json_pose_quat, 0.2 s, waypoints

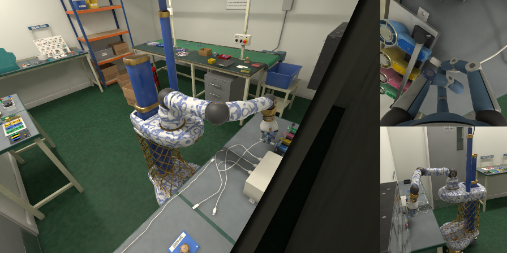R 543 285 50, 23 -2 -97, -97 -3 -23, 12, tips 0 28 101, 7 -1 135, -7 -1 136. Base. Camera 724 -497 759, -56 54 -63, 73 68 -7
{"arm": {"position": [0.543, 0.285, 0.050], "rotation": [0.074, -0.712, 0.693, -0.088], "gripper": 0.012, "thumb": [0.000, 0.028, 0.101], "index": [0.007, -0.001, 0.135], "middle": [-0.007, -0.001, 0.136]}, "base": [0.000, 0.000, 0.000]}

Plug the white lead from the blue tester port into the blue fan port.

{"arm": {"position": [0.548, 0.285, 0.051], "rotation": [0.081, -0.711, 0.692, -0.095], "gripper": 0.013, "thumb": [0.000, 0.028, 0.102], "index": [-0.007, -0.002, 0.126], "middle": [0.007, -0.002, 0.126]}}
